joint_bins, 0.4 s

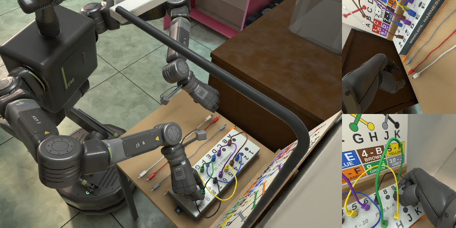R joints 111 28 -116 90 51 -78 153, 668 -189 68, 49 18 -85, 35 -94 0, 6, tips 15 32 124, 15 62 125, 6 44 72, -10 40 64, -21 39 57. L joints 112 29 -109 104 51 -77 55, 583 135 85, 15 46 -87, -94 33 2, 8, tips 15 -30 124, 16 -63 125, 6 -43 74, -10 -40 66, -21 -39 60. Torso joints 176. Base. Camera 714 -543 900, -24 57 -79, 92 39 0

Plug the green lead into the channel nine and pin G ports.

150 136 134 151 144 111 124 21 128 129 128 128 127 128 128 128 129 128 128 129 128 128 129 128 100 103 125 106 103 128 23 128 128 128 128 128 128 128 128 128 128 128 128 128 128 128 128 128 128 128
